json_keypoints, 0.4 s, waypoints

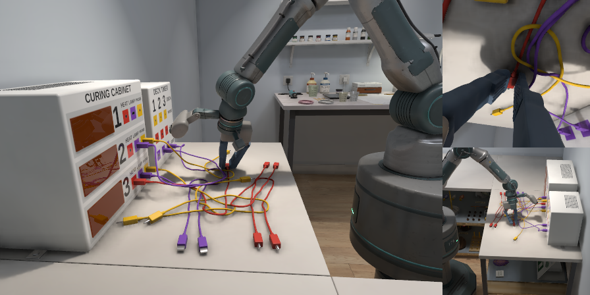R 527 206 17, 27 -27 -92, 85 51 10, 12. Base. Camera 164 904 314, 45 -84 -30, -88 -47 -3
{"arm": {"points": [494.5, 238.2, 127.6, 513.6, 197.9, 15.1, 540.7, 214.2, 18.3]}, "base": [0.0, 0.0, 0.000]}

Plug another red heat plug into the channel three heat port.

{"arm": {"points": [495.3, 238.9, 139.7, 518.6, 201.0, 27.8, 535.7, 211.1, 29.7]}, "base": [-0.1, 0.0, 0.000]}
